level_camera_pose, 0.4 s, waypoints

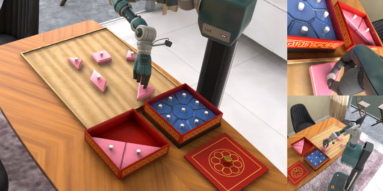R 107 1099 1367, -1 100 0, 0 0 -100, 3, tips 15 33 124, 16 58 124, 6 45 63, -10 41 57, -22 41 51. Base. Camera 1909, 6 65 76, 100 -9 0
R527775592499600500500500400003t500500500i500500500m500500500r500500500l500500500 B500500500

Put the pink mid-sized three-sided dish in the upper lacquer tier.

R525762585500600500518500402000t501507498i501494498r500502499l501500500
